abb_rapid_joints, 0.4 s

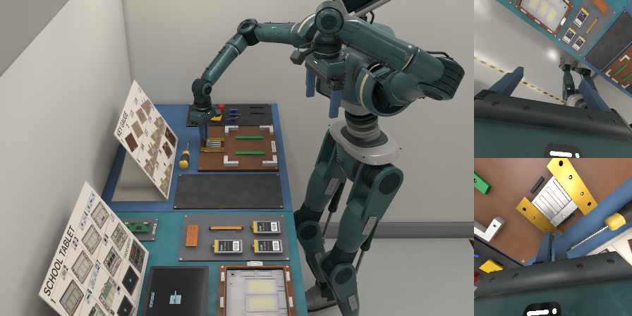R joints 74 62 -106 88 83 -60 -100, 437 -387 32, -1 0 -100, 78 62 -1, 7. L joints 160 61 -126 93 -58 115 -151, 359 379 521, 0 0 -100, 0 -100 0, 110. Torso joints 473. Base. Camera 960 1428 1109, -29 -80 -53, -94 34 0
T_ROB_R: MoveAbsJ [73.9,62.4,-105.7,88.3,82.5,-60.3,-99.7], vmax, fine, tool0;
T_ROB_R: g_MoveTo 7.1;
T_ROB_L: MoveAbsJ [159.6,61.3,-126.5,93.5,-58.2,115.2,-151.0], vmax, fine, tool0;
T_ROB_L: g_MoveTo 110.0;
Set_torso [472.6];
Set_base [0.0,0.0,0.0];

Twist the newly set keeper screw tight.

T_ROB_R: MoveAbsJ [72.8,62.6,-104.5,88.1,82.4,-60.3,-52.1], vmax, fine, tool0;
T_ROB_R: g_MoveTo 0.4;
T_ROB_L: MoveAbsJ [159.6,61.2,-126.5,93.4,-58.2,115.2,-151.0], vmax, fine, tool0;
Set_base [-0.1,0.0,0.0];
